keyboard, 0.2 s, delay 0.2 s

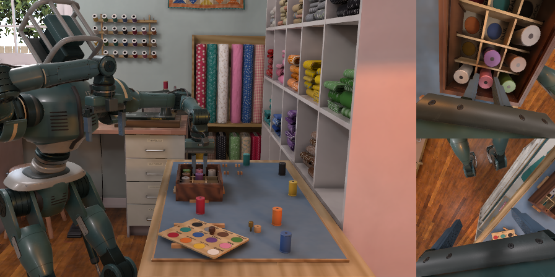R -309 293 1342, 0 100 0, 66 0 75, 110. L -26 496 1647, 0 100 1, -100 0 -2, 29. Base. Camera 560, 0 22 98, 100 -1 0

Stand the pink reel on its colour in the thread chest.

L> z15
